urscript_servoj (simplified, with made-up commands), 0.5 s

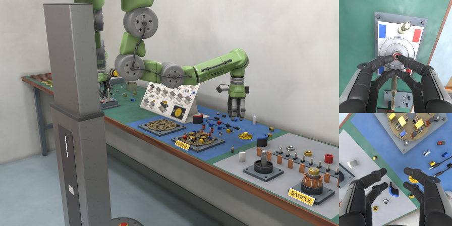R joints 20 -17 79 42 132 132 58, 474 -344 141, 0 0 -100, 60 80 0, 36, tips 18 -26 146, 18 26 147, -18 26 147, -18 -26 146. L joints 59 26 28 37 37 -111 -18, 360 655 62, 1 0 -100, -100 -9 -1, 7, tips 19 12 145, 18 -11 144, -18 -6 146, -18 6 146. Torso joints 754. Base. Camera -700 -1333 641, 60 74 -30, 78 -63 -2
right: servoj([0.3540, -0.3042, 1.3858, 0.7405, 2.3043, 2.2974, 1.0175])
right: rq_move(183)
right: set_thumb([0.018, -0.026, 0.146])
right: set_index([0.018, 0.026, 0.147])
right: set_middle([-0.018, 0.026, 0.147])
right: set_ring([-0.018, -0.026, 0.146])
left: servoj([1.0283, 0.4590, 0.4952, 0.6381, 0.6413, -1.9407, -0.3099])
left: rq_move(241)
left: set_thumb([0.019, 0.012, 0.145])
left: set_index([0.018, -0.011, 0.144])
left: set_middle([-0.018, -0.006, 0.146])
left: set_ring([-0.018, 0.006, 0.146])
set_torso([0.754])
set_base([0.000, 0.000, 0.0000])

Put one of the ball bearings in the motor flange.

right: servoj([0.3560, -0.3092, 1.3909, 0.7429, 2.3031, 2.3003, 1.0138])
left: servoj([1.0268, 0.3777, 0.6248, 0.6804, 0.7071, -2.0722, -0.2356])
left: rq_move(208)
left: set_thumb([0.019, 0.020, 0.146])
left: set_index([0.018, -0.020, 0.147])
left: set_middle([-0.018, -0.020, 0.147])
left: set_ring([-0.018, 0.020, 0.147])
set_base([0.000, 0.000, 0.0002])
